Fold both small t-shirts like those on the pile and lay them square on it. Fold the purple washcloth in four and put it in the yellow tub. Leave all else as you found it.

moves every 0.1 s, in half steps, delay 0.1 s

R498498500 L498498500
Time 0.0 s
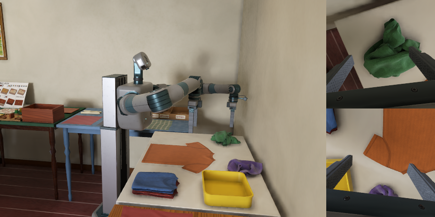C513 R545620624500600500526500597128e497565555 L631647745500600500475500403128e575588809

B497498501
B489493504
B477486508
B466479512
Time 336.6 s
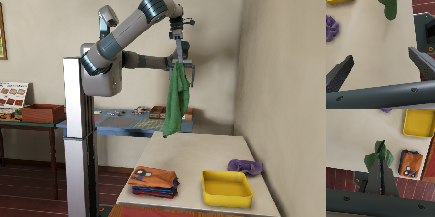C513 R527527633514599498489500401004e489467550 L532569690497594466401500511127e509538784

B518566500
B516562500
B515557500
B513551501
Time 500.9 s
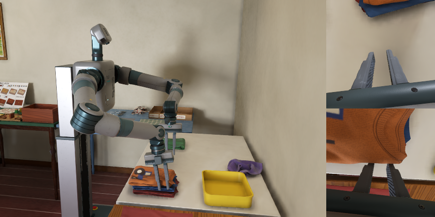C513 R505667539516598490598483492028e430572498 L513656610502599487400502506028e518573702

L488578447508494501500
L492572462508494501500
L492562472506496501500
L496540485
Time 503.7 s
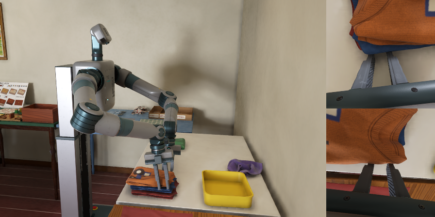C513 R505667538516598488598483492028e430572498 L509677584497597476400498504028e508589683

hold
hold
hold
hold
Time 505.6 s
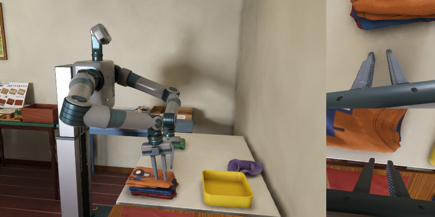C513 R502651534514599496598485491028e421563494 L510667597498597476400500506028e514583697

R487400546510498504500 L495402532504506501500
R490410551510498504500 L494404523504506501500
R494424552508500503500 L496416515
R496440548508500503500 L496428510504502499500
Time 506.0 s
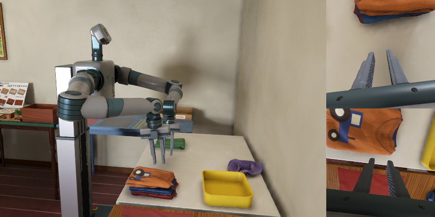C513 R499634540513599502599488490028e419559494 L509650603498597478400500509028e518572702

R499462534 L497454506
hold
hold
hold
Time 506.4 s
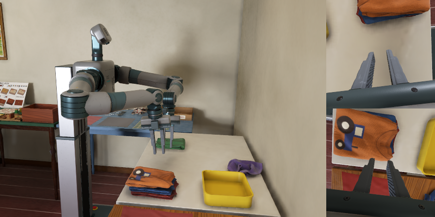C513 R499626546511599506599489490028e422558494 L509641604498598480400500510028e519566702

hold
L497498504
R500498512 L498498512
R503498531502500502500 L502498527500500502500
R508498554e549504512 L507498544e506494541
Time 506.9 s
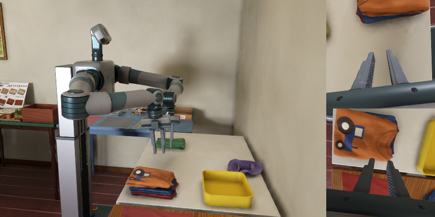C513 R499626547511599506599489490028e422558494 L509641605498598480400500510028e519566703

R511498569501500504500 L509498556499500504500
R514500577501500504500 L512498565499500504503
R515502581501500506500 L511500569501500504500
R516504588 L513500571
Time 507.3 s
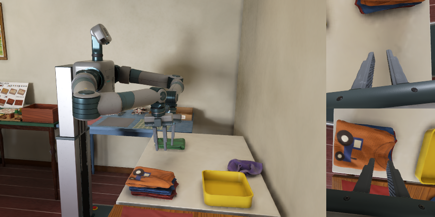C513 R502626558509599507599492490028e431559496 L511641614496598479401498510031e520565711

R519504594501500506500 L514500575501502504500
R523506599503500507503 L515500581501502504500
R526508603503500507500e601516553 L518500588501500504500
R527510608503500507500 L520500590503500505500
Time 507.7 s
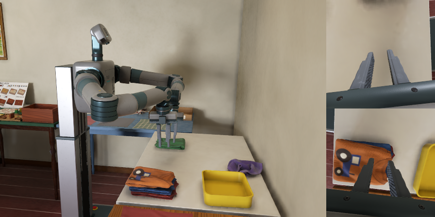C513 R506627574505600508599496490031e446563502 L514641627494598480401496511031e520565723

R527512612503500507500 L520500592503500505500
R528512614503500507500 L521500595503500507503e487494581
R530516616503500507500 L521502597e483496584
R532518618503500507504 L525502599501500506500e481492584
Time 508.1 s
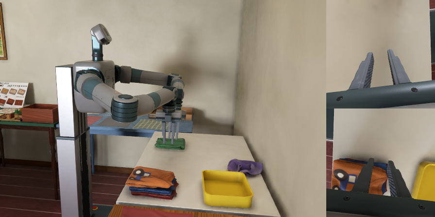C513 R511630593500600509599500490031e464566513 L518641643491598482401493510034e519565738

R531520620503500507500 L524504601
R533522623503500507500 L526504603503500507500
R535522623503500507500 L526504601
R535524623503502505500 L526506601503500507503
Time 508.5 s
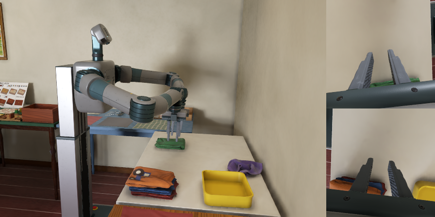C513 R517634613496599511599505490035e480570528 L523642660488598482401490510034e515564753

R533526621503500505500 L526508601
R533528621503500505503 L526510601501500506500
R534530619505500507500 L529510600503500505500
R534532617505500507500 L527512599503500507500e471498552
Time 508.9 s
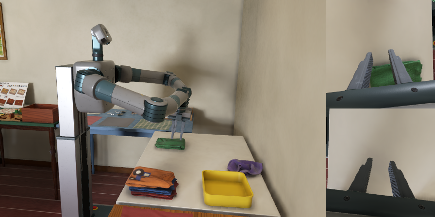C513 R523639634492599512599510490038e492574547 L528644678485597483401486510037e509564766

R532532615503500507500 L527514597e472496548
R531534612503500507500 L528516594501500504503
R529534610 L526516591501500504500
R528536606503502505503 L524520589503500505500
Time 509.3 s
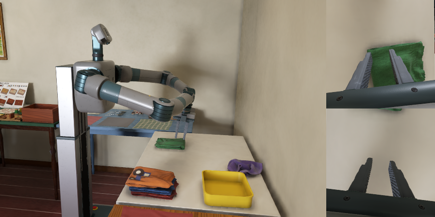C513 R529645655486598514598515490038e500579567 L533647695482597484402483510040e504564776

R526536601503500505500 L523522585503500505500
R523538595503500505503 L522526580503500505500
R522538591503500505500 L523528574
R519540586503502505500 L520530568502500502503e488508514
